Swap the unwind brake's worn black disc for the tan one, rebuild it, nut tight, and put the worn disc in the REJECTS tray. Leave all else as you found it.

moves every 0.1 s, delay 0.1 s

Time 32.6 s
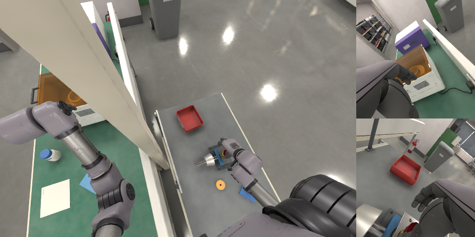C566 R569701293500600500467500595055t520509625i523579626m505580625r489540566l473538559e612628202 L401627307500600500550500413096t515512623i526395624m505394625r484394622l460398603e455628240 E470566

R511500509t494504500
R506499512t495507500
R501499514t499508500
R495499514t501509500
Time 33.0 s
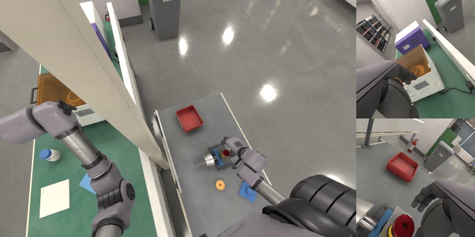C566 R573701296500600500467500594058t511507624i523579626m505580625r489540566l473538559e619625207 L401627307500600500550500413096t515512623i526395624m505394625r484394622l460398603e455628240 E470566

R492500513t504510500
R497500516t506508500
R505501517t507505500
R515500503t505500500
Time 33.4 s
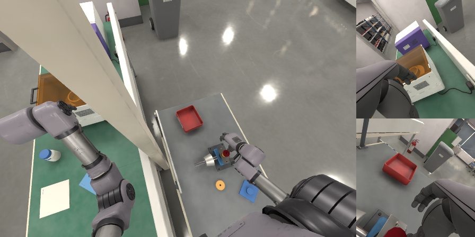C566 R572701302500600500467500594048t512517624i523579626m505580625r489540566l473538559e619628212 L401627307500600500550500413096t515512623i526395624m505394625r484394622l460398603e455628240 E470566

R519500484t502497501
R514501470t500496501
R503500467
R487499473
